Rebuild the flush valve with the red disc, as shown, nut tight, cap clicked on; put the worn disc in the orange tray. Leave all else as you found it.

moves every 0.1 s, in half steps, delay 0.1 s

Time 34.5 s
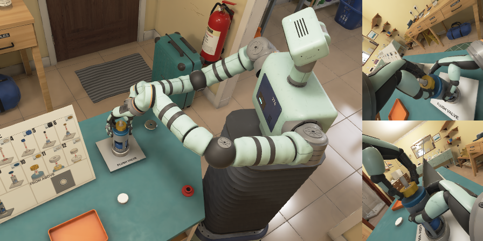C549 R481744433521526406402500478052t513505605i518570606m504571605e557745517 L482732433500600500600500500033t513485605i517440605m504440605e559685380

Lt501483497i500510498m500505499
L504496500500498500500t501488498i500507499m500504500
Rt502518499m499493499 L504496500500492500500t501489498
L502494499501486502500
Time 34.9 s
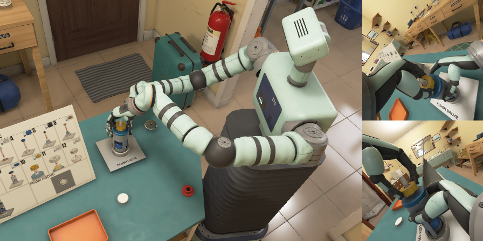C549 R481744433521526406402500478052t513505605i518570606m504571605e557745517 L482732433500600500600500503031t513483604i518440605m504440605e559685381

L502490499501482502500
L503490501500482500500
L504490500500482500500
L504488500500484500500
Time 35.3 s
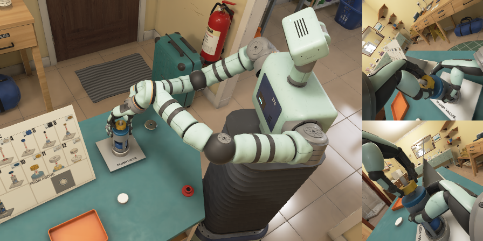C549 R481744433521526406402500478052t513505605i518570606m503571605e557745517 L482730433500600500599500517031t513484604i518440605m504440605e559683383

L502484499500490500500
L502478499
L504464500
L504454500
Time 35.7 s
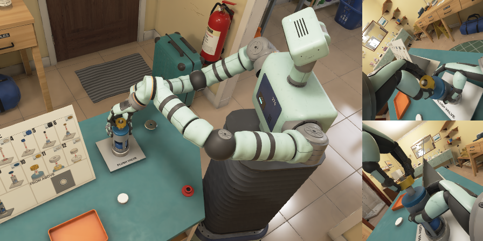C549 R481744433521526406402500478052t513505605i518570606m503571605e557745517 L482726433500600500598500521031t513484604i518440605m504440605e559681384

L504460500
L504472499
hold
L502494499
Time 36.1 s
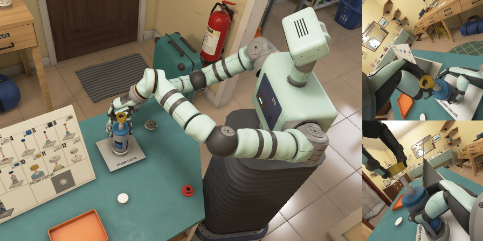C549 R481744433521526406402500478052t513505605i518570606m503571605e557745517 L482720433500600500598500521031t513484604i518440605m504440605e559678385

hold
Rt500518499i500490499
L504494499
L505484491
L508474482
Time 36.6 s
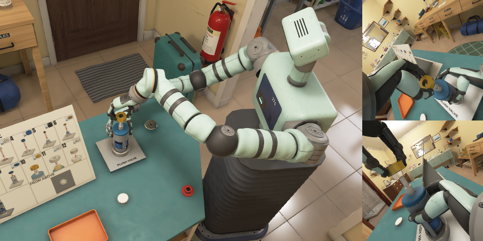C549 R481744433521526406402500478052t513505605i518570606m503571605e557745517 L482718432500600500598500521031t513484604i518440605m504440605e559677384

L512484461500498500500
R504494499 L517502439500496500500
R504488499 L518532426499494498500
R504476499 L517560424499494498500e518526441
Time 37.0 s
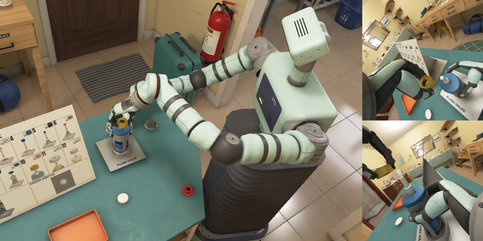C549 R482744433521526406402500479052t512505605i518570606m503571605e557745518 L484720420500600500597500524031t513484604i518440605m504440605e562678374

R502460499 L516578431500494500500e516534448
R503444501 L515586440500492500500
R503432501 L515594451500492500500
R503424501 L512598459500494500500
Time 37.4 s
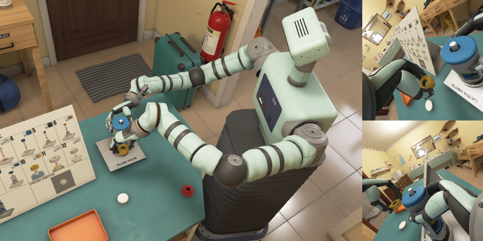C549 R481733433521526406402500479052t512505605i518570606m503571605e554741520 L487740407500600500596500529031t513484604i518440605m504440605e566686363

R504424500 L509600464500494500500
R504430500 L508598471500494500500
R503448501 L508592482500494500500
R503468501 L506582489t500492499i499506499
